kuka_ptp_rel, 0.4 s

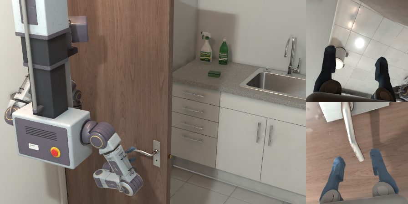R joints 8 31 105 108 -85 15 -81, 382 -190 1021, 98 -19 -1, -2 -3 -100, 46. L joints 141 -2 13 105 8 -36 7, 403 156 1104, 0 0 -100, 0 -100 0, 72. Torso joints 627. Base. Camera -1412 -1106 2184, 84 37 -40, 41 -91 0

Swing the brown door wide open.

R: PTP_REL {A1 -12.45, A2 -2.08, A3 4.64, A4 6.28, A5 1.29, A6 -10.88, A7 -6.40}
L: PTP_REL {A1 -0.06, A2 -0.02, A3 -0.01, A4 -0.14, A5 0.00, A6 -0.05, A7 -0.01}
